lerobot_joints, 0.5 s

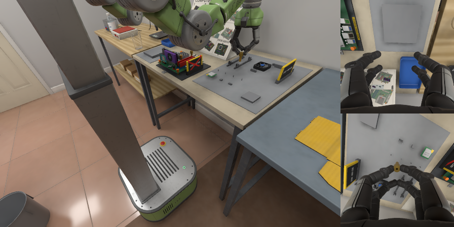R joints -1 -11 45 82 111 159 -2, 464 -191 927, 0 1 -100, -40 92 1, 9, tips 18 -13 146, 18 13 146, -18 5 143, -18 -7 143. L joints 27 1 39 79 105 165 -15, 456 391 943, 0 0 -100, 3 100 0, 72, tips 18 44 147, 18 -44 147, -18 -44 147, -18 44 147. Torso joints 772. Base. Camera -134 -555 1193, 37 65 -66, 80 -58 -13
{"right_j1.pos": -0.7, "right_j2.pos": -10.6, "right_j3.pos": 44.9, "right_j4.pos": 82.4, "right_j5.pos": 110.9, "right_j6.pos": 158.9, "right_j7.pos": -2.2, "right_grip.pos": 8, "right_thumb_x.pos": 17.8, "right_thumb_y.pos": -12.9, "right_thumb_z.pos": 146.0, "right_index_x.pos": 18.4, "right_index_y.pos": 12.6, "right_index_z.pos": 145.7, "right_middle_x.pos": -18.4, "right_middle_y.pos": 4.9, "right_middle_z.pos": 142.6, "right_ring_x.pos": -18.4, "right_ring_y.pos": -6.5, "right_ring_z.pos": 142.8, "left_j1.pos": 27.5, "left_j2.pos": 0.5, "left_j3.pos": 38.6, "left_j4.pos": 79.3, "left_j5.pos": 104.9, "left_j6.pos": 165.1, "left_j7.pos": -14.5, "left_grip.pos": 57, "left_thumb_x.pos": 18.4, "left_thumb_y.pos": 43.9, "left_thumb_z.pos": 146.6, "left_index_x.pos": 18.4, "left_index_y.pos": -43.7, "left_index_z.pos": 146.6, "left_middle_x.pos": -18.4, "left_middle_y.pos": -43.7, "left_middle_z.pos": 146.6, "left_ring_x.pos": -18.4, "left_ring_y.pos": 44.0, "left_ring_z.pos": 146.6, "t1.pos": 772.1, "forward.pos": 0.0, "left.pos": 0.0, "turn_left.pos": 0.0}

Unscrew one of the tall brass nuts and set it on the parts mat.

{"right_j1.pos": 2.4, "right_j2.pos": -5.3, "right_j3.pos": 30.3, "right_j4.pos": 86.5, "right_j5.pos": 122.0, "right_j6.pos": 145.3, "right_j7.pos": 6.6, "right_grip.pos": 0, "right_thumb_x.pos": 17.7, "right_thumb_y.pos": -0.9, "right_thumb_z.pos": 140.9, "right_index_x.pos": 20.4, "right_index_y.pos": -5.4, "right_index_z.pos": 137.7, "right_middle_x.pos": -18.4, "right_middle_y.pos": -4.4, "right_middle_z.pos": 138.3, "right_ring_x.pos": -18.4, "right_ring_y.pos": 3.7, "right_ring_z.pos": 138.1, "left_j1.pos": 27.5, "left_j2.pos": 0.5, "left_j3.pos": 38.6, "left_j4.pos": 79.3, "left_j5.pos": 104.9, "left_j6.pos": 165.1, "left_j7.pos": -14.5, "left_grip.pos": 57, "left_thumb_x.pos": 18.4, "left_thumb_y.pos": 44.2, "left_thumb_z.pos": 146.6, "left_index_x.pos": 18.4, "left_index_y.pos": -43.5, "left_index_z.pos": 146.6, "left_middle_x.pos": -18.4, "left_middle_y.pos": -43.5, "left_middle_z.pos": 146.6, "left_ring_x.pos": -18.4, "left_ring_y.pos": 44.2, "left_ring_z.pos": 146.1, "t1.pos": 772.2, "forward.pos": -0.1, "left.pos": -0.1, "turn_left.pos": 0.0}
